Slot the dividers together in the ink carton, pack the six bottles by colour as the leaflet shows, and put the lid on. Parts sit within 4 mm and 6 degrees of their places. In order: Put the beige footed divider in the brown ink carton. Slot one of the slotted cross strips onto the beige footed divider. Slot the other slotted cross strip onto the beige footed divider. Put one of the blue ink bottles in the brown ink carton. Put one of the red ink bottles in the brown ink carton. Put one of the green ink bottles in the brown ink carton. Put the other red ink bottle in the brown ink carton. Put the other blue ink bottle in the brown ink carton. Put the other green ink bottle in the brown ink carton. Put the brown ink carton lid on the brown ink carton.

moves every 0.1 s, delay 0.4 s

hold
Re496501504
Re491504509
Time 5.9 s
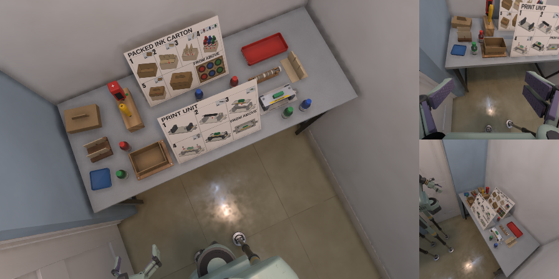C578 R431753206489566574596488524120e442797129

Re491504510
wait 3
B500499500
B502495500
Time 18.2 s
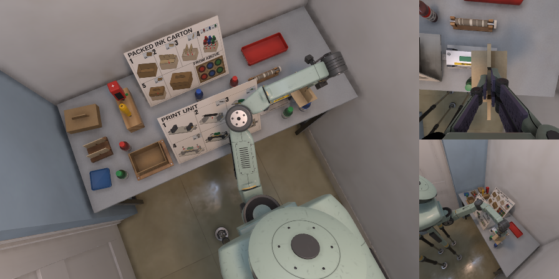C578 R592776365493599515589499546005e517741320

R463499455497487499500
R460499457497487499500e459501473
R458499461498487499500e459503470
R454499462498486500500e458504465
R453499465498486500500e460505462
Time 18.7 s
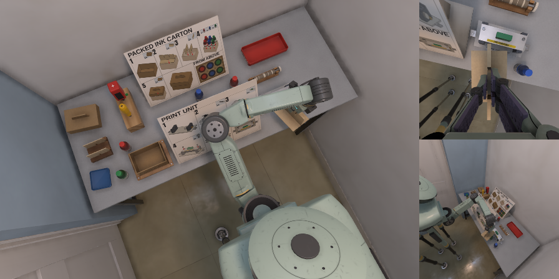C578 R575775337494599510577499564005e491735307

R453499468498485500500e460506457
R450499469499484500500e461496442
R450500471499485500500e465496437
R448500472499485500500e468498431
R448500474499485500500e475500429
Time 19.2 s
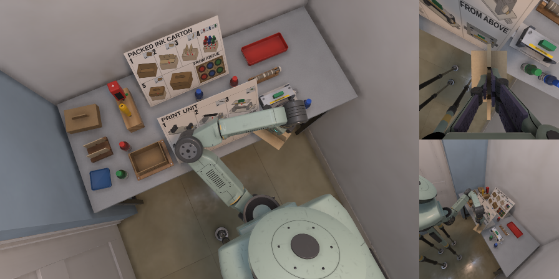C578 R555775319494600507562499579005e474737293

R447500475499484501500e482499425
R447499476499484501500e489501426
R446499478500485502500e495501427
R445500480500485502500e503499429
R445500481500485502500e511494430
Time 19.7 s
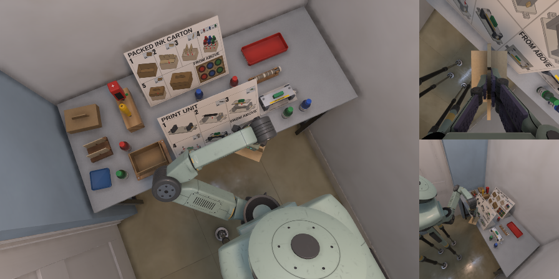C578 R528775304493600504538499593005e456737259

R445500482500486502500e514497440
R444500483500486502500e518494447
R443501485500486503500e516498457
R443500486500487503500e512503469
R442500488500487503500e507507478
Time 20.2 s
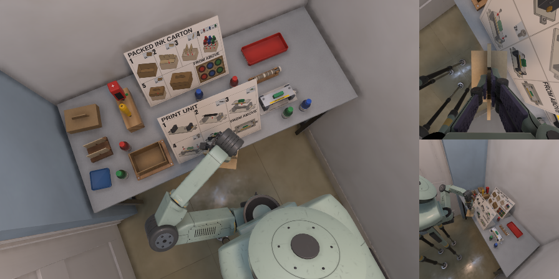C578 R500775293490600502511499599005e454737221

R443501490499488504500e509497484
R441501492499488504500e512488487
R442501496499489505500e508488495
R443501499499490505500e500495504
R450501503499492505500
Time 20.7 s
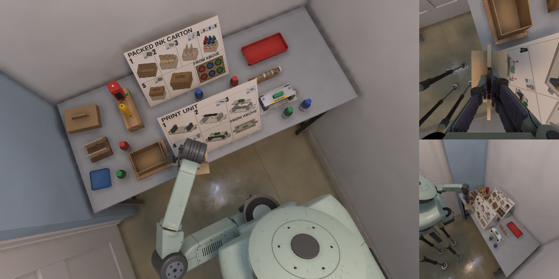C578 R470775285487599499487499599005e461738200

R462501506500494504500
R479500505
hold
R499500501500500501500
hold
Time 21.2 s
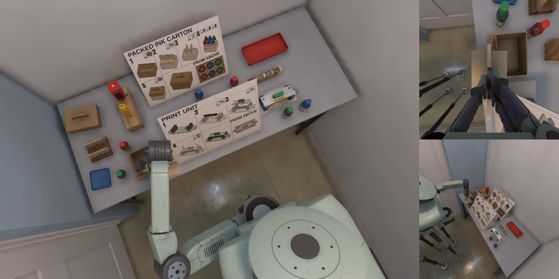C578 R441776283482598494468500595005e463735199

R498500503
R484501512502498501500
R469504522503495503500
R471509526505495502500
R485513524506498502500
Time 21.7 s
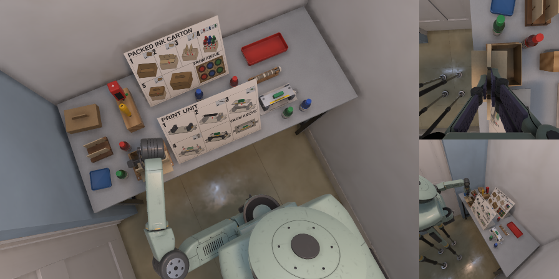C578 R436776284480598493466499594005e462734201

R495517515505499501500
R499520505
R500519501
R500515500
R500510500
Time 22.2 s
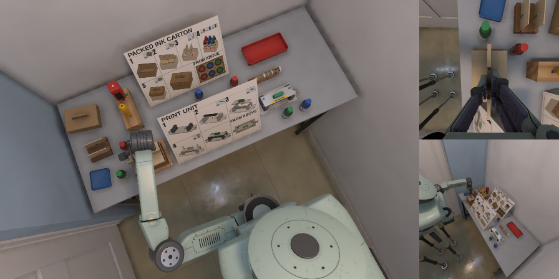C578 R425779294478598498460493592005e458737209

R500506499
R499503497
R498501495
R498501495
R499502498
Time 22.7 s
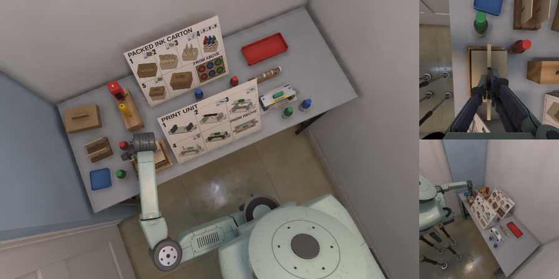C578 R425787296478597500460491591005e456741208

R500506501498500501500
R500510503496500501500
R501515504494500501500
R502519506493500501500
R502523505495500501500
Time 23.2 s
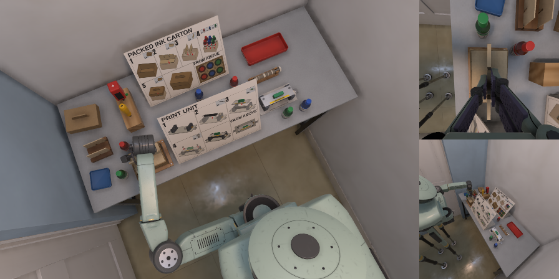C578 R425789294478597500460491591005e457741206

R501525503497500501500
R500523501
R500520501
R500515500
R500510500
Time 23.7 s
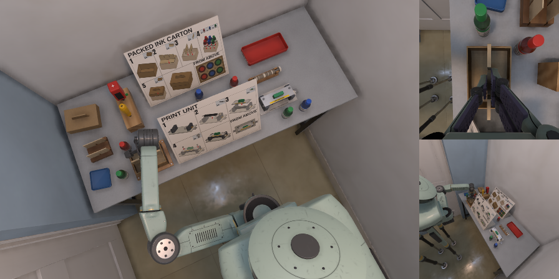C578 R425797296476597490460499592005e454742213

R500506500
hold
hold
R501501500500500500514
hold
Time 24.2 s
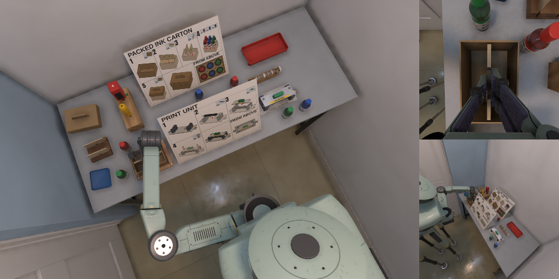C578 R425807296475596489460500592005e453746213

hold
hold
hold
hold
R500494500
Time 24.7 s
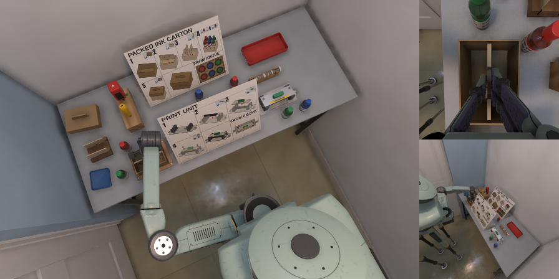C578 R425807296476597489460500592011e453746213

R501482500e501496501
R501469501500500501500
R500459502499501502500
R490460504498501504520
R471473507496502509500
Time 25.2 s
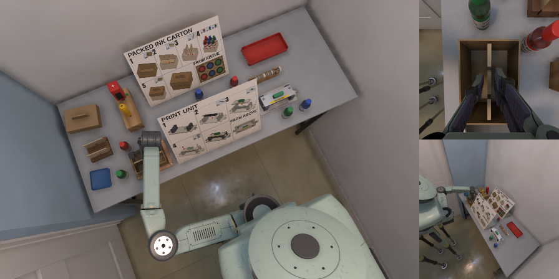C578 R425807296476596490460500592020e453746213

R456488509494502513500
R450496511494503515500
R449500510494502515500
R449502510495502514500
R448503510496501512500
